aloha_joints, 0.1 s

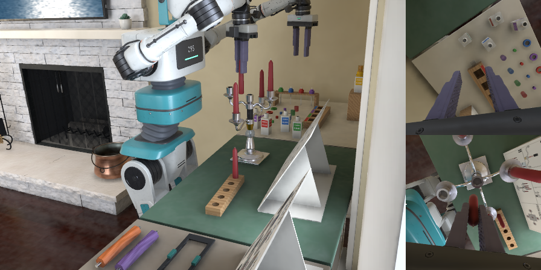R joints 118 -2 -83 89 -61 96 34, 312 84 1153, -1 -1 -100, 87 -50 -1, 17. L joints 128 67 -107 79 -79 111 -101, 441 480 1158, 0 0 -100, -92 39 0, 44. Torso joints 399. Base. Camera 857 -1291 1426, -44 83 -34, 89 45 -5
[2.238, 1.161, -1.865, 1.372, -1.379, 1.938, -1.770, 0.34, 2.066, -0.030, -1.447, 1.560, -1.060, 1.677, 0.602, 0.13, 0.399, 0.000, 0.000, 0.000]

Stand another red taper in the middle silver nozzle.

[2.239, 1.161, -1.864, 1.372, -1.378, 1.939, -1.768, 0.34, 2.064, -0.103, -1.459, 1.430, -1.086, 1.687, 0.543, 0.09, 0.399, 0.000, 0.000, 0.000]
